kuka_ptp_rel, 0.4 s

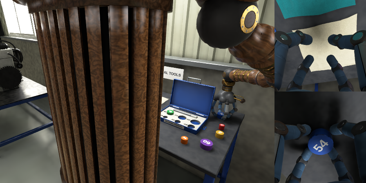R joints 24 66 -93 66 69 -78 -76, 782 -107 23, -1 0 -100, -52 86 0, 58, tips 0 -41 179, 41 0 179, 0 36 179, -41 0 179. L joints 79 62 -91 116 64 -100 -20, 560 420 157, 0 0 -100, -58 82 0, 53, tips 0 36 179, 36 0 179, 0 -36 179, -36 0 179. Torso joints 418. Base. Camera -367 -381 579, 69 64 -36, 68 -73 1

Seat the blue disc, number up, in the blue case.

R: PTP_REL {A1 0.02, A2 0.06, A3 0.04, A4 0.02, A5 0.03, A6 -0.07, A7 -0.03}
R: GRIP(61.9)
R: SET_middle({middle_x 0.4, middle_y 4.2, middle_z 0.3})
L: GRIP(52.2)
